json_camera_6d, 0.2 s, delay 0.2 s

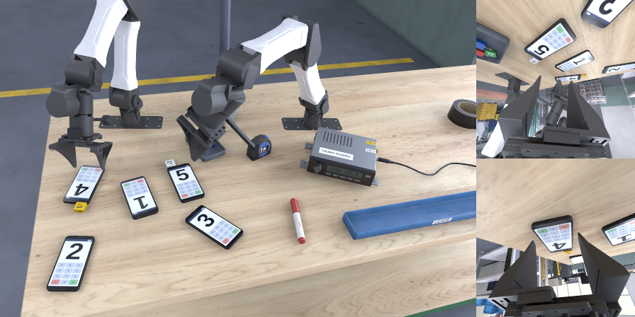R -407 17 1052, -7 97 21, 100 8 -2, 75. L -94 -14 958, -61 51 60, -39 46 -79, 50. Camera 765, 6 -75 -66
{"right": {"position": [-0.407, 0.017, 1.052], "rotation": [0.034, -0.212, 0.977, 0.997, 0.077, -0.018], "gripper": 0.075}, "left": {"position": [-0.094, -0.014, 0.958], "rotation": [0.685, 0.724, 0.084, -0.392, 0.464, -0.794], "gripper": 0.050}}

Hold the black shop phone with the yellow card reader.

{"right": {"position": [-0.410, 0.026, 1.063], "rotation": [0.024, -0.214, 0.977, 0.997, 0.076, -0.008], "gripper": 0.075}, "left": {"position": [-0.094, -0.015, 0.957], "rotation": [0.685, 0.724, 0.084, -0.392, 0.464, -0.794], "gripper": 0.050}}
